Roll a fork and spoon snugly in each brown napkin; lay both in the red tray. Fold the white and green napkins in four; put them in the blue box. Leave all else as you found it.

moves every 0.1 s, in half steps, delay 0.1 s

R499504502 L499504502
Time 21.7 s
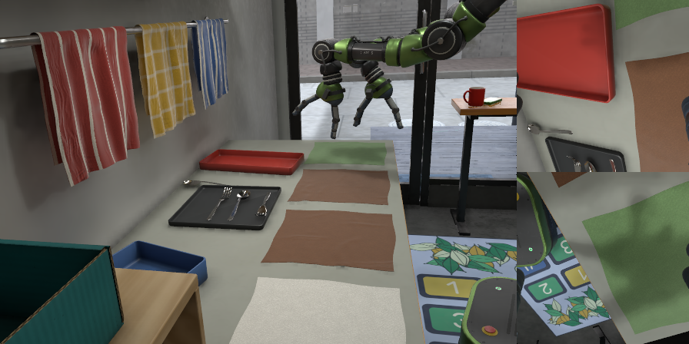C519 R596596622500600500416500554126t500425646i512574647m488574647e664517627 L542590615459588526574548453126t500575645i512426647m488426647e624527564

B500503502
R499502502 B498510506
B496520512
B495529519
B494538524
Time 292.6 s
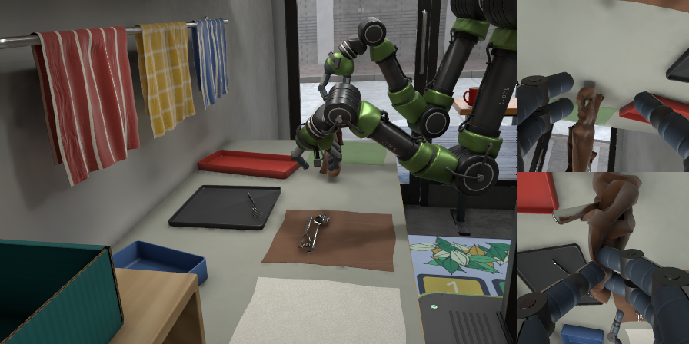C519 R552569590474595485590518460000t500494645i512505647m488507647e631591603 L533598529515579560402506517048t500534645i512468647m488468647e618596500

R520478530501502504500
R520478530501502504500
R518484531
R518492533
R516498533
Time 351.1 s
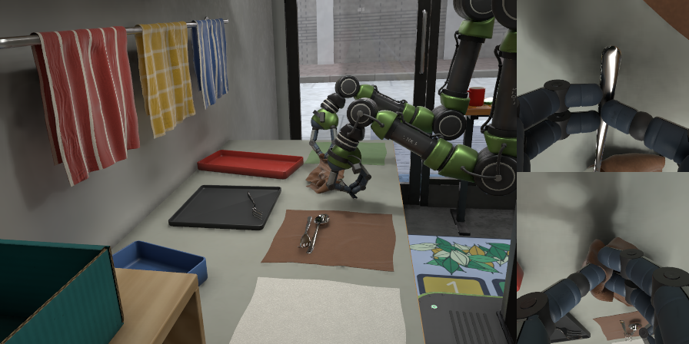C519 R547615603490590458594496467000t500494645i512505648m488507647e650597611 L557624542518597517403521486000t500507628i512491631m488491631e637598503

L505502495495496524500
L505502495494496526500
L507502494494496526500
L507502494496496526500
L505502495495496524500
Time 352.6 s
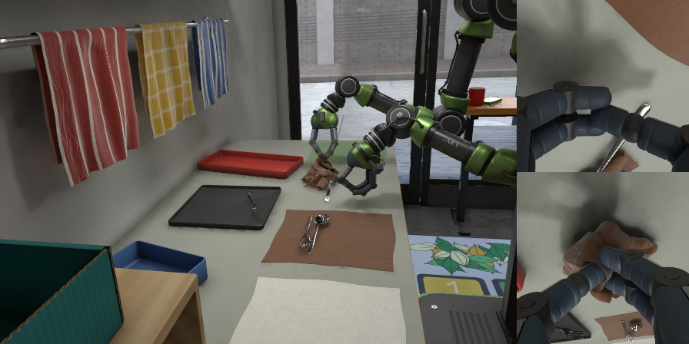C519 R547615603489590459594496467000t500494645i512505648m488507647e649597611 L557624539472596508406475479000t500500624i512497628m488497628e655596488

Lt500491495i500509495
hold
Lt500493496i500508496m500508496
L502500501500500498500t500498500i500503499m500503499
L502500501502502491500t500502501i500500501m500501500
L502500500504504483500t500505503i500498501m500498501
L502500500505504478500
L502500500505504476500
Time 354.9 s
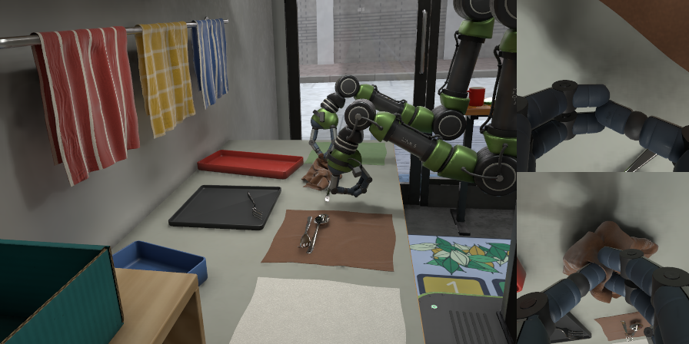C519 R547615603489591459594496467000t500494645i512505648m488507647e650597611 L558624537527595518405529488000t500504627i512496631m488496631e636598503

hold
Li500501499m500501499
Lt500500501
hold
hold
Lt500501501
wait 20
L496494509500504508500
L492486516498508517500t500504502i500497500m500497500
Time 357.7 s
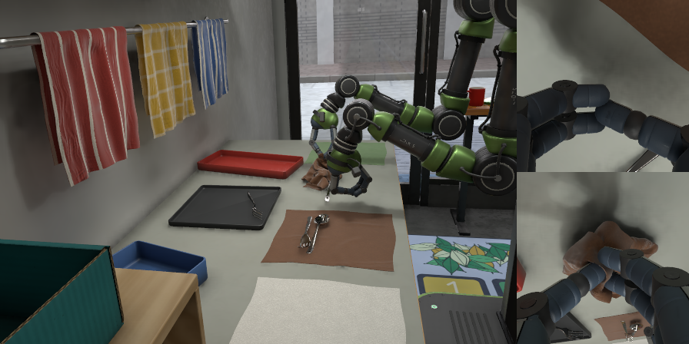C519 R547615603489591459594496467000t500494645i512505648m488507647e650597611 L558624537528594518405530488000t500503628i512496631m488496631e635598503

L489480521498512525500t500511502i500491500m500491500
L487476524498512527500t500513501i500486500m500486500
L487476524498512527500t500514501
L485476524498512527500i500492500m500492500
L485476524498514527500t500505500
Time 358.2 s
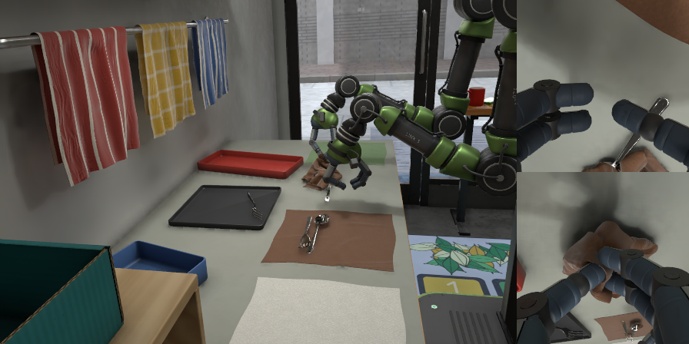C519 R547615603489590459594496467000t500494645i512505648m488507647e650597611 L555620541513598515401514496016t500517630i512484631m488484631e637598503

L487478524500514525500
L486488526500514518500
L484498528500514510500
L481504531499512504500
L481508531500512502500
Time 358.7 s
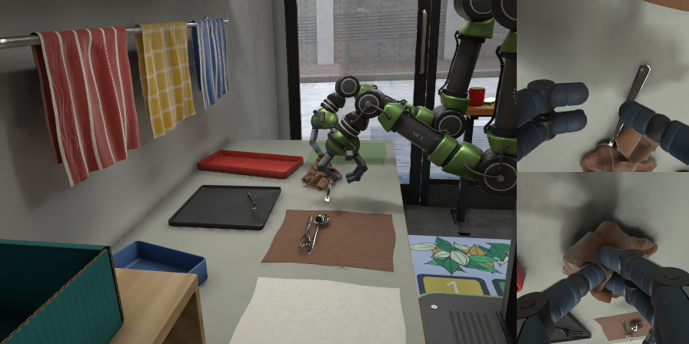C519 R547615603489591459594496467000t500494645i512505648m488507647e650597611 L552617545501599514400500505022t500520629i512481631m488481631e638598502

L481508531500514500500
L481508531500514500500
L481508531500514500500
L481508531500512500500
L483508533500512500500
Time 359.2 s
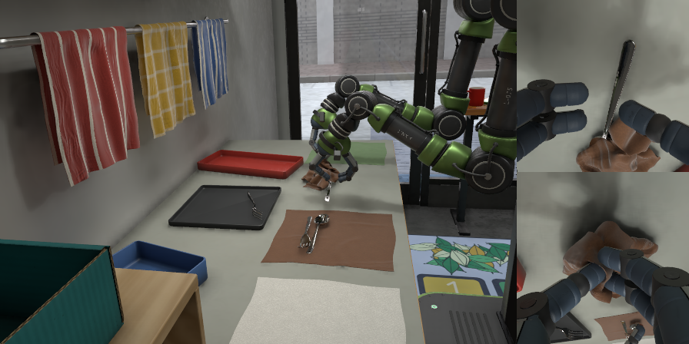C519 R547615603489591459594496467000t500494645i512505648m488507647e650597611 L547618552502599514401500515022t500520629i512481631m488481631e633598505

L483508531500512500500
hold
L495502512
L499500506500502502500
L501500504
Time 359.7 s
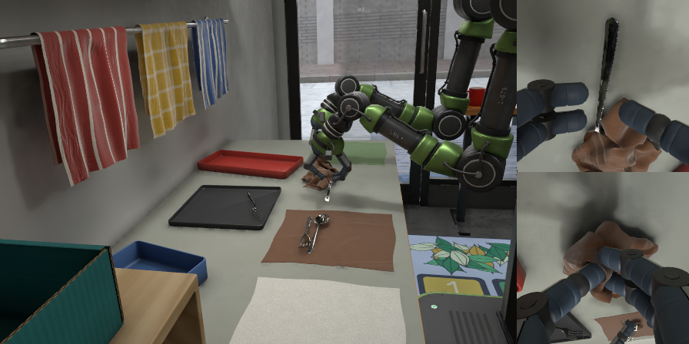C519 R547615603489591459594496467000t500494645i512505648m488507647e650597611 L544619556503599514402500521022t500520629i512481631m488481631e629597508

hold
hold
hold
L503512503
L503520503502500500500i500501500m500501500
L501528506t500499500
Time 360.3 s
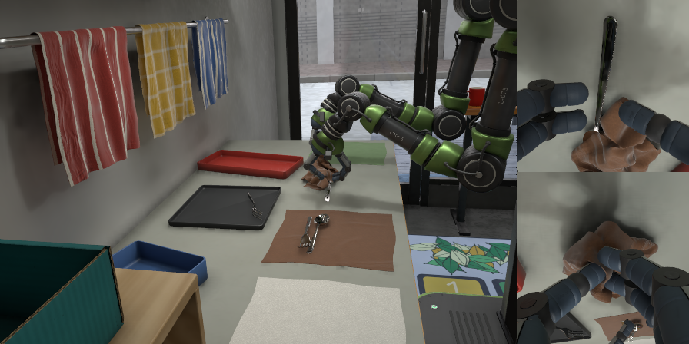C519 R547615603489590459594496467000t500494645i512505648m488507647e650597611 L544620557503599514402499522022t500520629i512481631m488481631e629597507

L501528506
L502530508502500500500
L504528507
L501524506
L503520503
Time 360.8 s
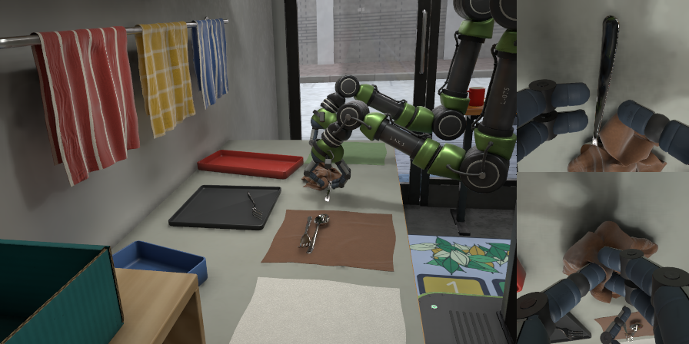C519 R547615603489591459594496467000t500494645i512505648m488507647e650597611 L544626558503599515402500522020t500519629i512482631m488482631e631598507

L503518503
L502516501
L502514501
L500514502
hold
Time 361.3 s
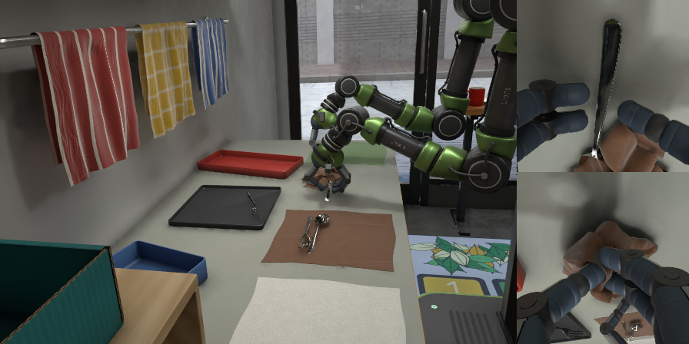C519 R547615603489591459594496467000t500494645i512505648m488507647e650597611 L544629558503599515402500522020t500519629i512482631m488482631e632598506

hold
hold
L502502501
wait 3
Lt500498500i500503500m500503500
Lt500495500i500505500m500505500
Li500505500m500505500
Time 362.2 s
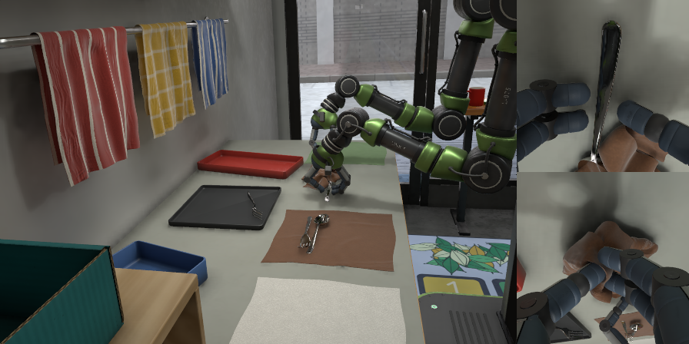C519 R547615603489591459594496467000t500494645i512505648m488507647e650597611 L544630558503599516402500522018t500519629i512483631m488483631e632598506

Lt500495500i500505500m500505500
Lt500495500i500505500m500505500
Lt500495500i500505500m500505500
Lt500495500i500505500m500505500
Lt500495500i500505500m500505500
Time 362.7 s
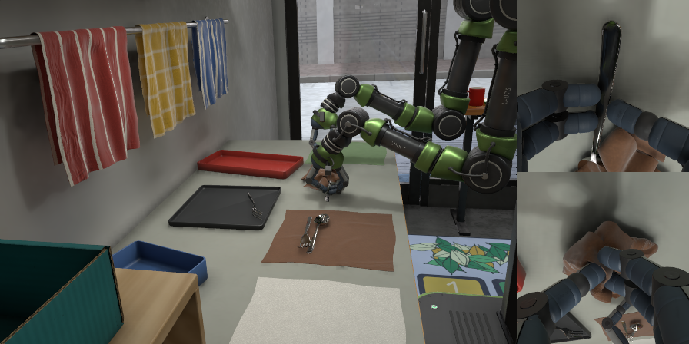C519 R547615603489591459594496467000t500494645i512505648m488507647e650597611 L544630558503599516402500522003t500511629i512491631m488490631e632598506

Lt500495500i500505500m500501500
Lt500498499i500502499m500502499
Lt500497498i500503499m500503499
Li500502499
Lt500497498m500503499
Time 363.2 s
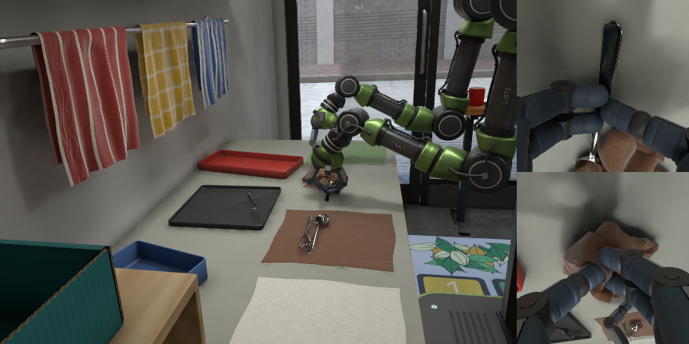C519 R547615603489591459594496467000t500494645i512505648m488507647e650597611 L544630558503599516402500522000t500507629i512495630m488494630e632598506

hold
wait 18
L503500503498500500500t500499499i500499500m500499500
L503500503496500501500t500506500i500493501m500493501
Lt500511501i500488501m500488501
L503500503496500501500t500512501i500487501m500487501
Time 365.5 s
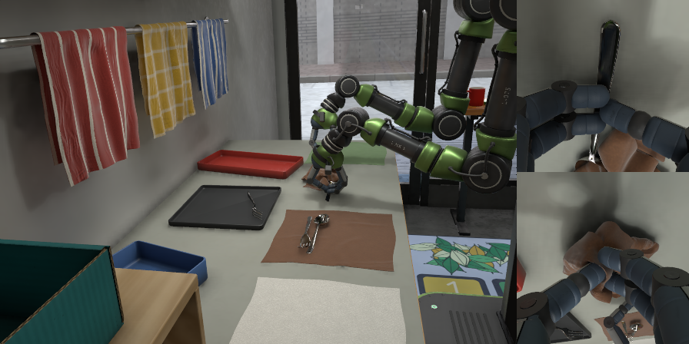C519 R547615603489591459594496467000t500494645i512505648m488507647e650597611 L544630558503599515402500522000t500507628i512495630m488495630e632598506

L503500503496500501500
L501500504496500501500
L501500504496500501500
L501500504496500501500
L503500503496500501500
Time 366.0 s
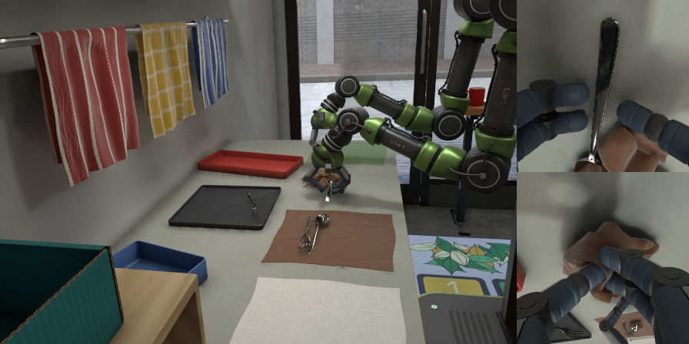C519 R547615603489591459594496467000t500494645i512505648m488507647e650597611 L544630558502599512402500522020t500519629i512482631m488482631e631598507

L503504503
L505506503
L505510505
L505510505
L503508505
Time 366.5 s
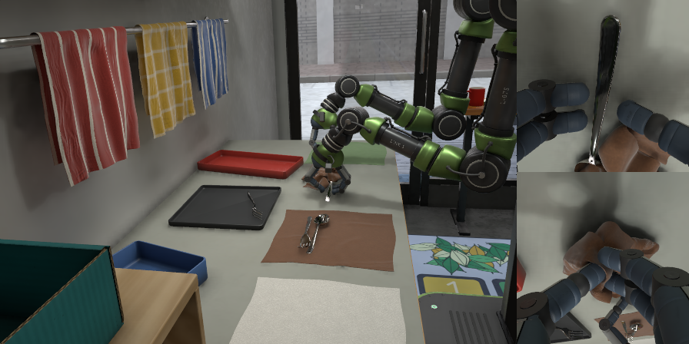C519 R547615603489591459594496467000t500494645i512505648m488507647e650597611 L544630558502599511402500522020t500519629i512482631m488482631e631598507

hold
hold
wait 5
Lt500495500i500505500m500505500
hold
Lt500495500i500505500m500505500
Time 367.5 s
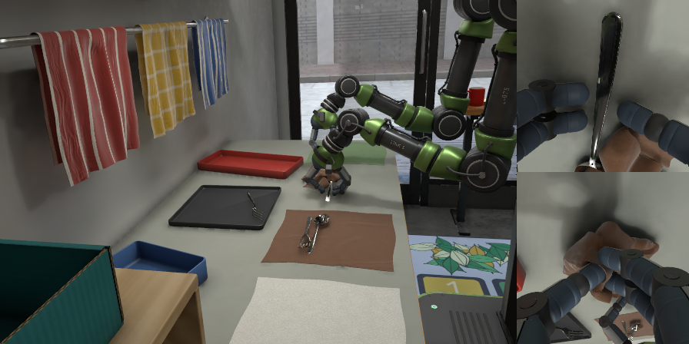C519 R547615603489591459594496467000t500494645i512505648m488507647e650597611 L544631559502599511402500522019t500518629i512482631m488482631e631598507

L502502501t500495500i500505500m500505500
Lt500495500i500505500m500505500
Lt500495500i500505500m500505500
Lt500501500i500505500m500500499
Lt500498499i500501499m500502499
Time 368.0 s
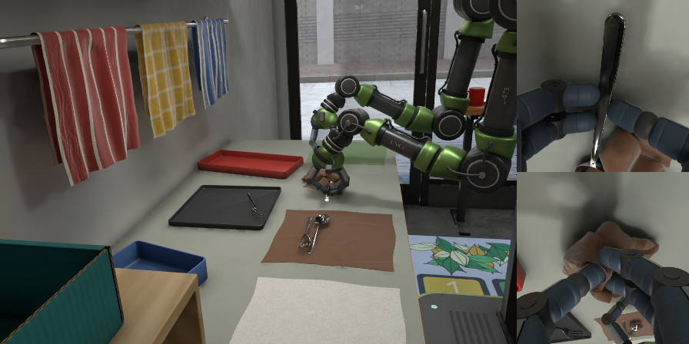C519 R547615603489591459594496467000t500494645i512505648m488507647e650597611 L544631559502599511402500522006t500512630i512489631m488489631e631598507

Lt500496497i500502498m500503498
hold
hold
hold
hold
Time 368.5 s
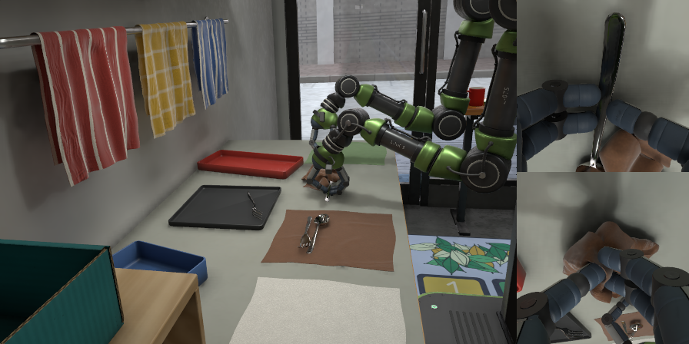C519 R547615603489591459594496467000t500494645i512505648m488507647e650597611 L544631559502599511402500522004t500511629i512490631m488489631e631598507

hold
hold
hold
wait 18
Lt500493497i500505498m500506497
L502500501t500488492i500509495m500510494
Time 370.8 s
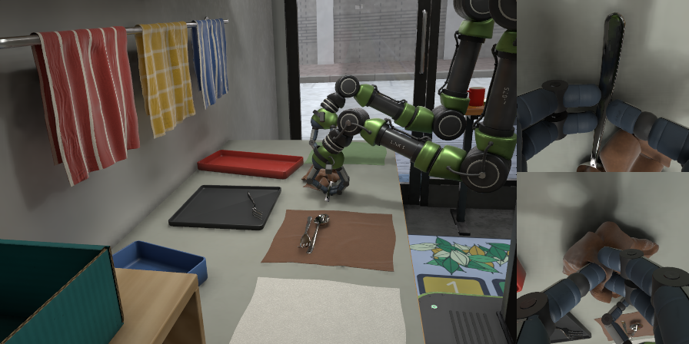C519 R547615603489591459594496467000t500494645i512505648m488507647e650597611 L544631559502599511402500522004t500511629i512490630m488489631e631598507

Lt500485489i500512493m500513492
L502500501t500488492i500510494m500511494
L500498502t500493496i500509495m500508496
Lt500496499i500506497m500505498
Lt500499501i500504498m500503499
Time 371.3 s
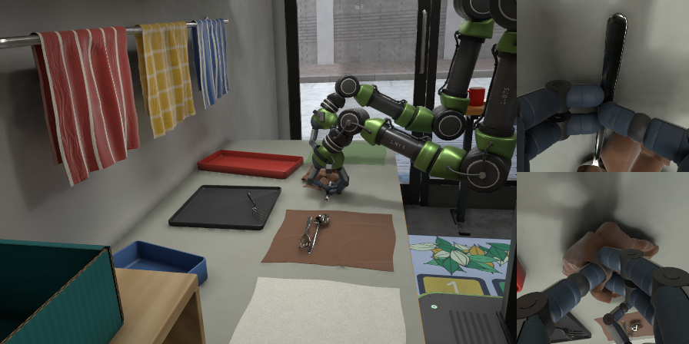C519 R547615603489591459594496467000t500494645i512505648m488507647e650597611 L544631559502599511402500522000t500505625i512492630m488492629e631598507

Lt500501502i500501499m500501500
hold
hold
Li500503499m500502500
hold
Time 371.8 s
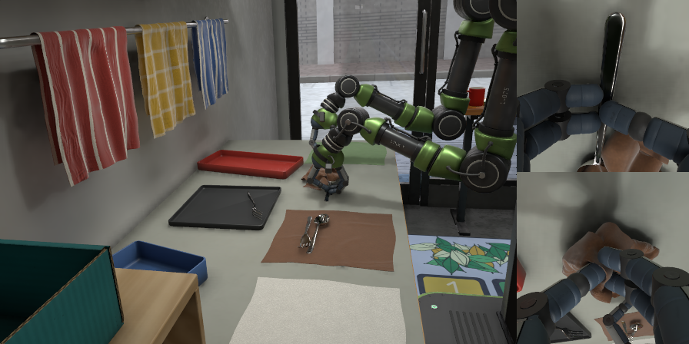C519 R547615603489591459594496467000t500494645i512505648m488507647e650597611 L544630559502599511402500522000t500506627i512491631m488492630e631598507

R505502503 L502500501m500502499
R509504502 L501498498t500499500i500503498
R513506503 L501498496m500502499
R515508503 L501498494
R517510502 L501496494
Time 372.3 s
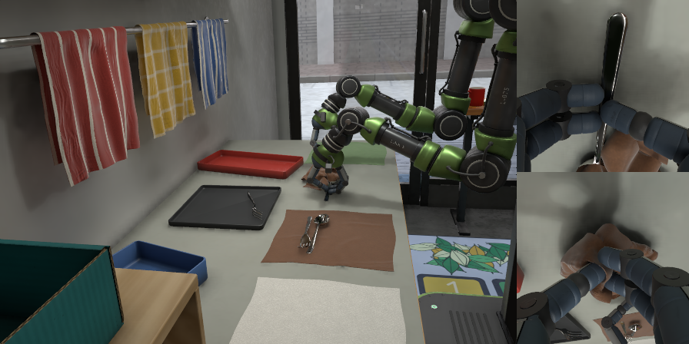C519 R548615603489590459594496467000t500494645i512505648m488507647e650597611 L544630558502599511402500522000t500507628i512492631m488492630e631598507

R517510502 L501496494
R515508505 L501496496
R515508505 L501496496
R515508505 L501496496
R517510502 L501496494
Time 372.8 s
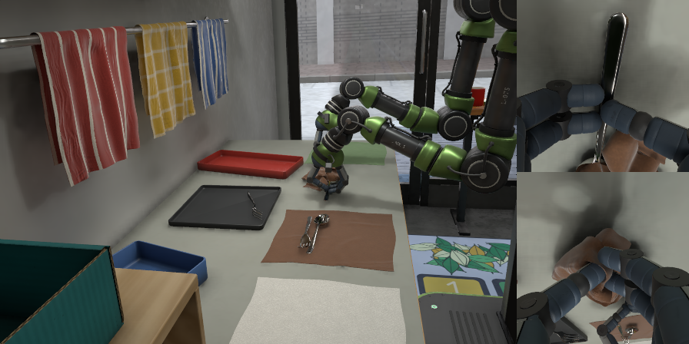C519 R551616604489590459594496467000t500494645i512505648m488507647e654597611 L544629557502599511402500522000t500507628i512492631m488492630e631598506

R515508503 L501496494
R515508503 L499496494
R513506503
hold
hold
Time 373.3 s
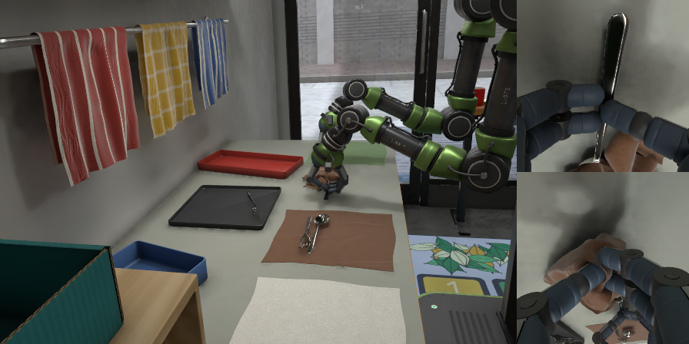C519 R554618604489591459594496467000t500494645i512505648m488507647e657598610 L543628555502599511402500522000t500507628i512492631m488492630e631598506

hold
L502500500
L501500498
L501502496
L501502496
L501502496
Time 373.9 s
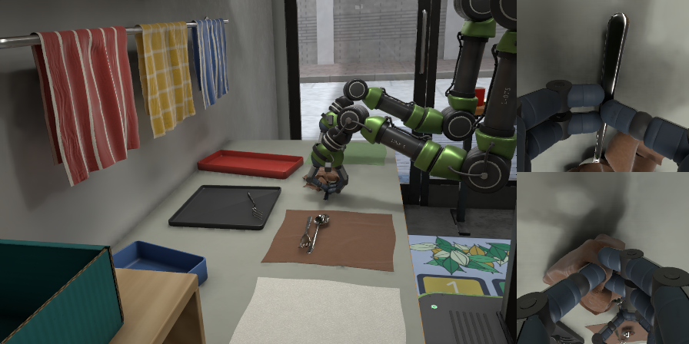C519 R554618604489590459594496467000t500494645i512505648m488507647e657598610 L543628554502599510402500522000t500507628i512492631m488492630e631598506

L501500496
L501500496
L501500496
L501500496
L501500496
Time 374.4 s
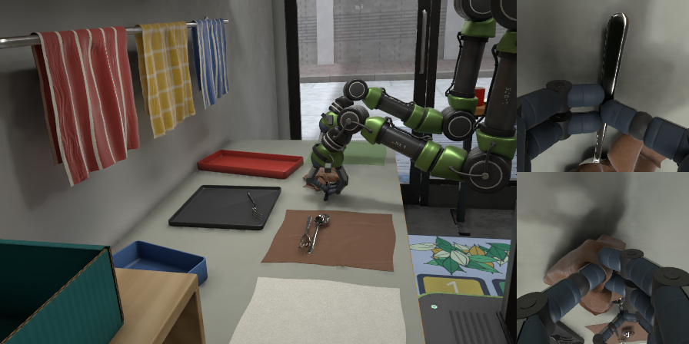C519 R554618604489590459594496467000t500494645i512505648m488507647e657598610 L543628553502599511402500522000t500507628i512492631m488492630e632598506

L501502496
L501502496
L501502496
L501500496
hold
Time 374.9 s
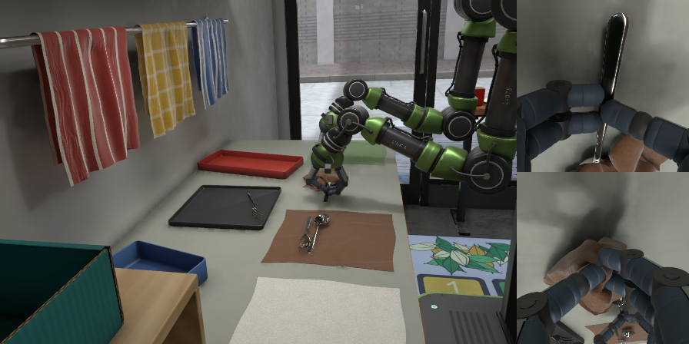C519 R554618604489590459594496467000t500494645i512505648m488507647e657598610 L543628552502599511402500522000t500507628i512492631m488492630e632598505

hold
hold
L500502500
hold
L500502498
L501500498
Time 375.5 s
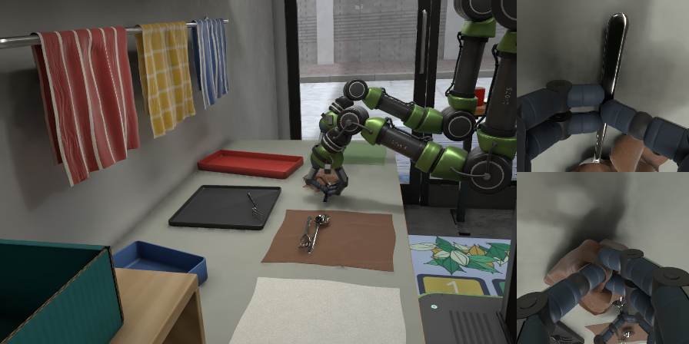C519 R554618604489590459594496467000t500494645i512505648m488507647e657598610 L542628551502599511402500522000t500507628i512492631m488492630e632598505

L501500496
hold
L501500498
L501500498
L501502496
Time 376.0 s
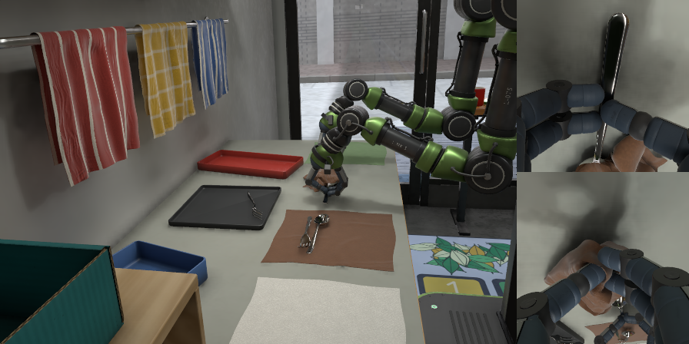C519 R554618604489590459594496467000t500494645i512505648m488507647e657598610 L542628550502599511402500522000t500507628i512492631m488492630e632598505

hold
L501502496
hold
L501500498
L501500498
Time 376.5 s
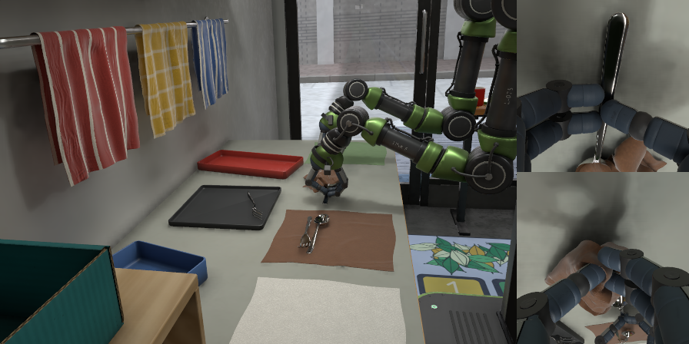C519 R554618604489590459594496467000t500494645i512505648m488507647e657598610 L542628549502599511402500522000t500507628i512492631m488493630e632598505

hold
hold
hold
L500500500
L500500498
hold
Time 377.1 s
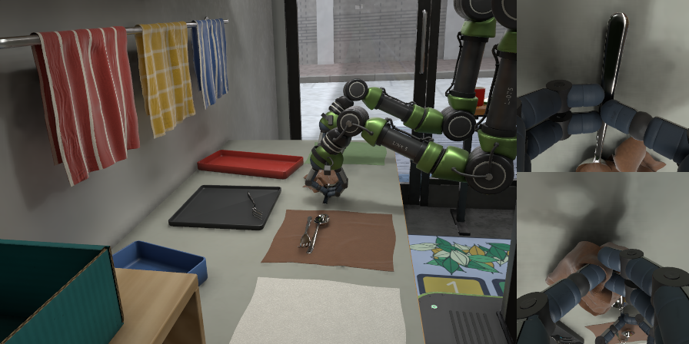C519 R554618604489590459594496467000t500494645i512505648m488507647e657598610 L542628549502599510402500522000t500507628i512492631m488493630e633598505

L501502498
L501502498
L501502498
L501500498
L501500498
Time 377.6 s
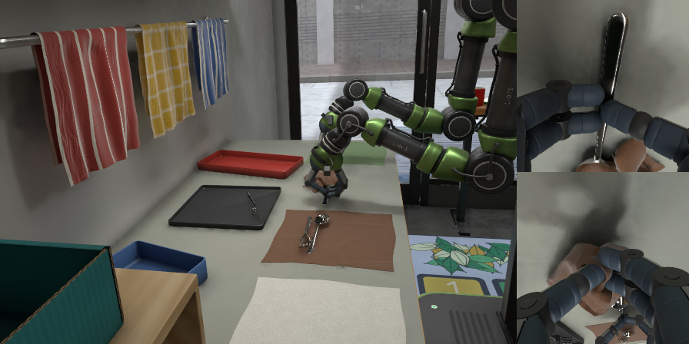C519 R554618604489590459594496467000t500494645i512505648m488507647e657598610 L542628548502599511402500522000t500507628i512492631m488493630e633598505

L501500496
hold
L501500496
hold
L501502496
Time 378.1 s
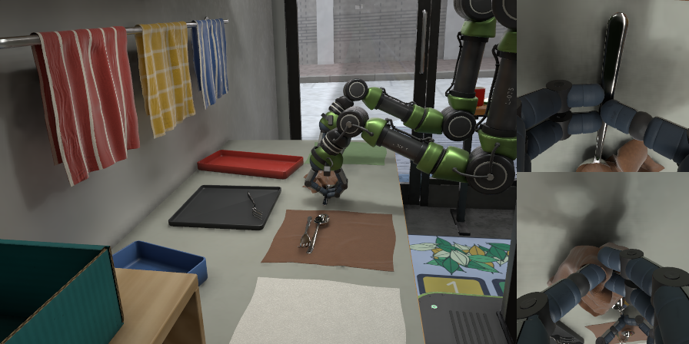C519 R554618603489590459594496467000t500494645i512505648m488507647e657598610 L541628547502599511402500522000t500507628i512492631m488493630e633598505

hold
hold
hold
hold
L501500498
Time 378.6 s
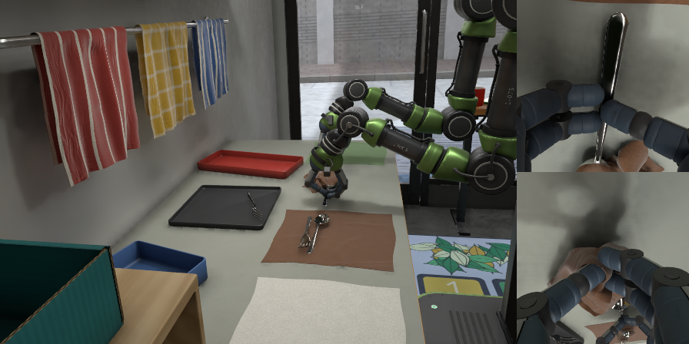C519 R554618603489590459594496467000t500494645i512505648m488507647e657598610 L541628546502599511402500522000t500507628i512492631m488493630e633598505

hold
L501500496
hold
L499502496
L499502496
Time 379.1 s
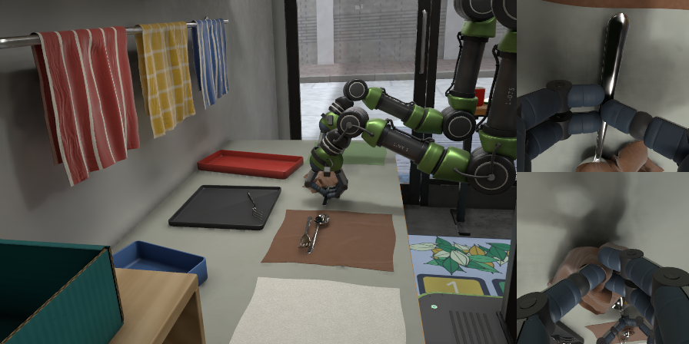C519 R554618603489590459594496467000t500494645i512505648m488507647e657598610 L541628546502599511402500522000t500507628i512492631m488493630e633598504

L501502496
L501500496
hold
L501500496
hold
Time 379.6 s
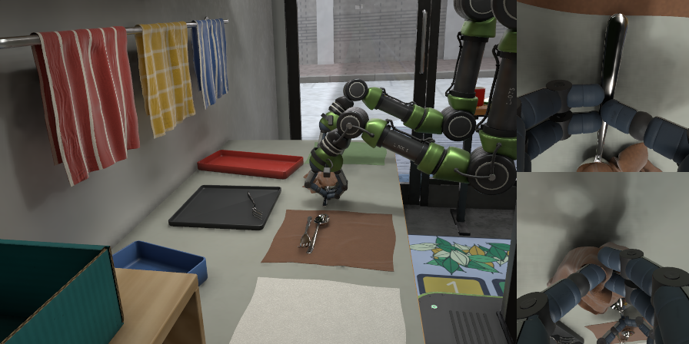C519 R554618603489590459594496467000t500494645i512505648m488507647e657598610 L541628545502599511402500522000t500507628i512492631m488493630e633598504

L501500496
hold
L501502496
hold
hold
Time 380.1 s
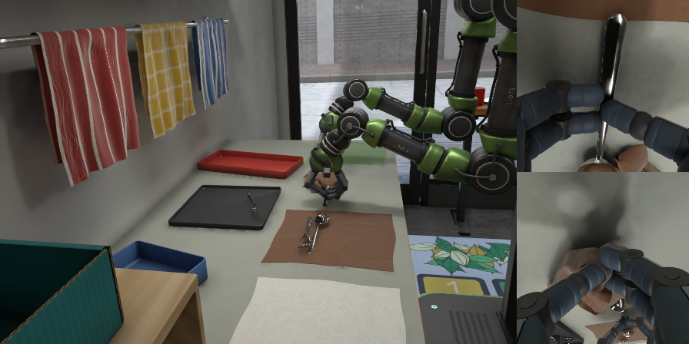C519 R554618603489590459594496467000t500494645i512505648m488507647e657598610 L541628544502599511402500522000t500507628i512492631m488493630e633598504

L500500500
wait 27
R501502506
R502502508
R504502509
R504500509
R504500509
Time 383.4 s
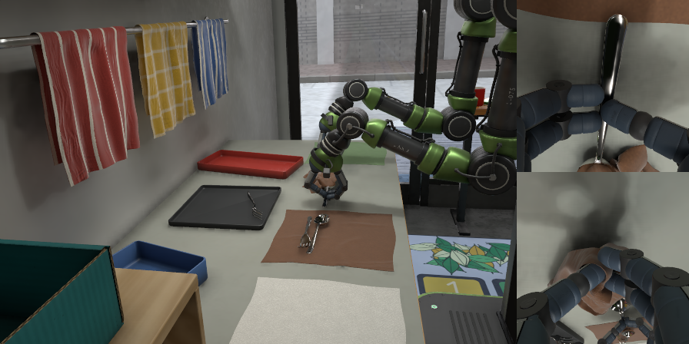C519 R554618604489590459594496467000t500494645i512505648m488507647e657598610 L541628544502599511402500522000t500507628i512492631m488493630e633598504

R504500509
R504500509
R504502509
R502502510
R503500512
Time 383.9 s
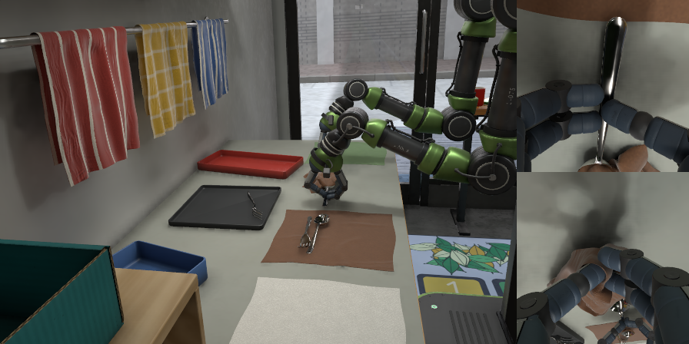C519 R554618605489590458594496467000t500494645i512505648m488507647e657598610 L541628544502599511402500522000t500508628i512492631m488493631e633598504

R503500512
R505500511
hold
R504500509
hold
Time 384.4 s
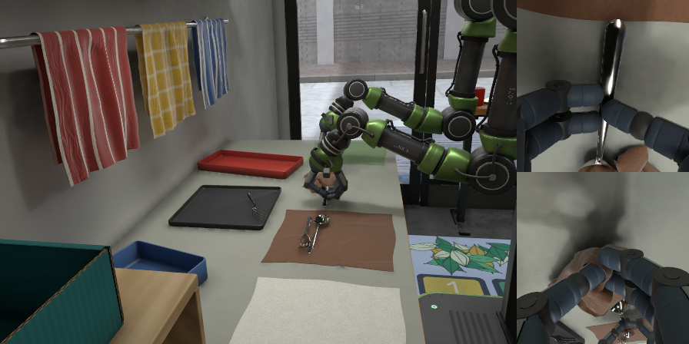C519 R554618606489590458594496467000t500494645i512505648m488507647e657598611 L541628544502599511402500522000t500508628i512492631m488492631e633598504

hold
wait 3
R504500509
hold
R505500511
R503500512
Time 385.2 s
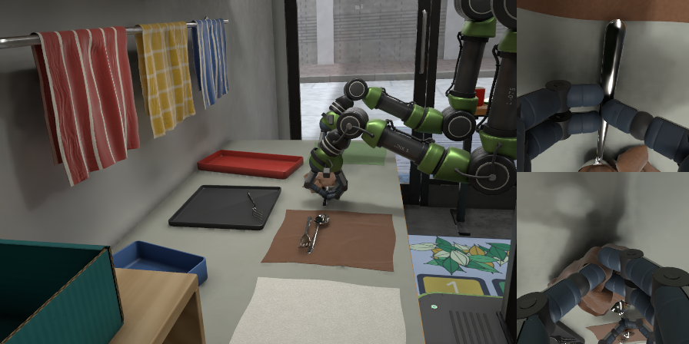C519 R555618606489590458594496467000t500494645i512505648m488507647e657598611 L541628544502599511402500522000t500508628i512492631m488492631e633598504

R503502512
R503502512
R505500511
R505500511
R505500511
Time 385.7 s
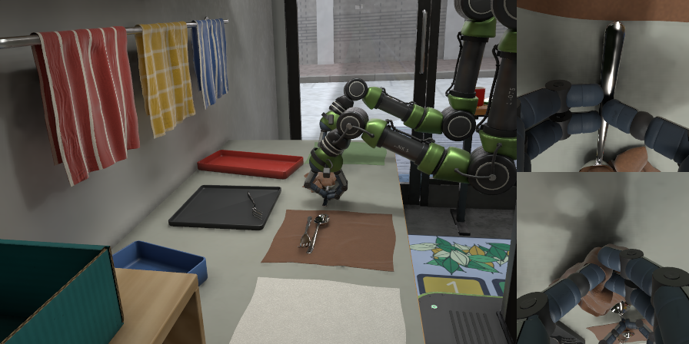C519 R555618607489590458594496467000t500494645i512505648m488507647e657598611 L541628544502599511402500522000t500508629i512492631m488492631e633598504

R505500511
R505500511
R505500511
hold
R503500512
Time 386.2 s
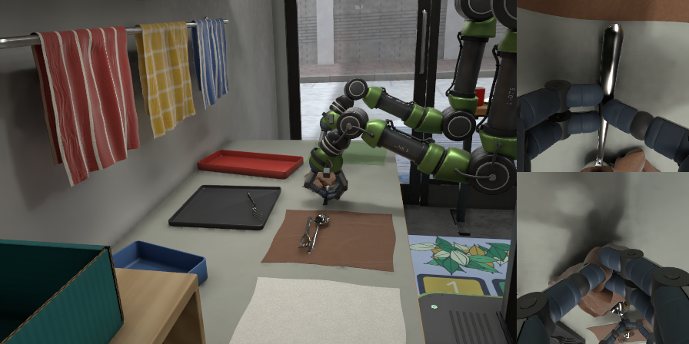C519 R555618608489590458594496467000t500494645i512505648m488507647e658598611 L541628544502599511402500522000t500508629i512491631m488492631e633598504

hold
hold
R503502505
hold
hold
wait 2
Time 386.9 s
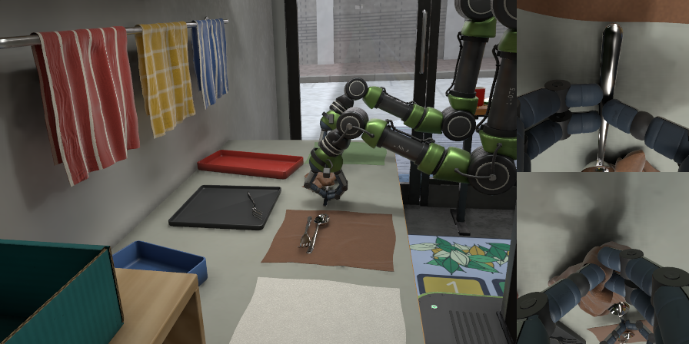C519 R555618609489590459594496467000t500494645i512505648m488507647e658598611 L541628544502599511402500522000t500508629i512491631m488492631e633598504

R502500508
R502500510
R505500511
hold
R504500509
hold
R502502510
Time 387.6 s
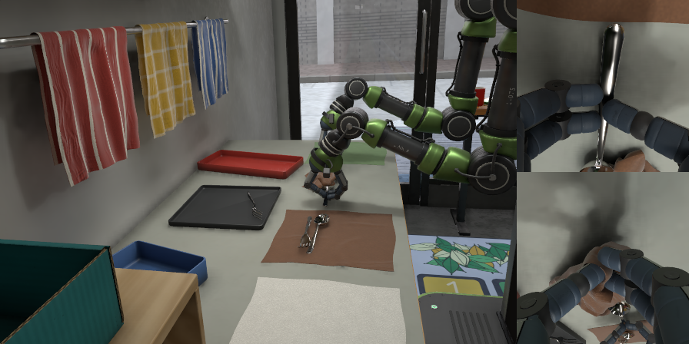C519 R556618610489590459594496467000t500494645i512505648m488507647e658598611 L541628544502599511402500522000t500508629i512491631m488492631e633598504

R502502510
R505500511
R505500511
R505500511
hold
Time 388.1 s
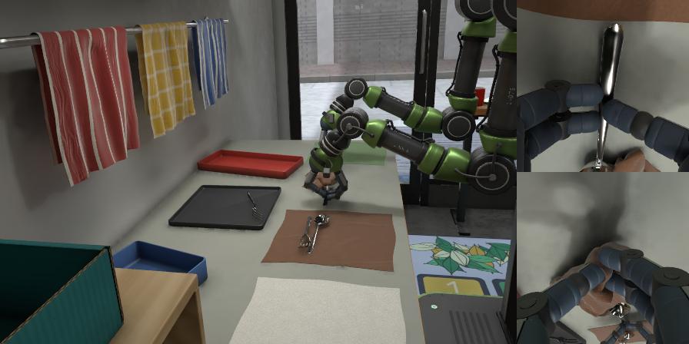C519 R556618611489590458594496467000t500494645i512505648m488507647e658598611 L541628544502599511402500522000t500508629i512491631m488492631e633598504

R503500512
hold
hold
hold
hold
hold
